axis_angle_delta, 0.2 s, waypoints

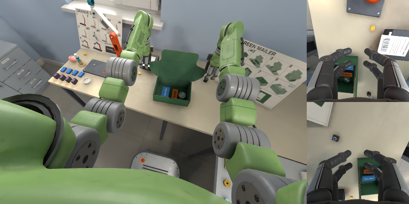R 677 -198 165, -7 -1 -100, -100 -3 7, 30, tips 19 -23 147, 18 23 146, -18 23 146, -18 -23 146. L 667 206 164, -8 0 -100, 100 2 -8, 30, tips 18 23 147, 18 -23 147, -18 -23 147, -18 23 147. Base. Camera 100 16 726, 48 12 -87, 24 -97 0

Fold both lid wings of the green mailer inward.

right position: 0.0 0.1 -0.1; rotation: -0.03 1.00 0.08 0.1; gripper: 3.0; thumb: 0.0 0.0 0.0; index: 0.0 0.0 0.0; middle: 0.0 0.0 0.0; ring: 0.0 0.0 0.0
left position: 0.0 -0.1 0.0; gripper: 3.0; index: 0.0 0.0 0.0; middle: 0.0 0.0 0.0; ring: 0.0 0.0 0.0
base: 0.0 0.0 0.0
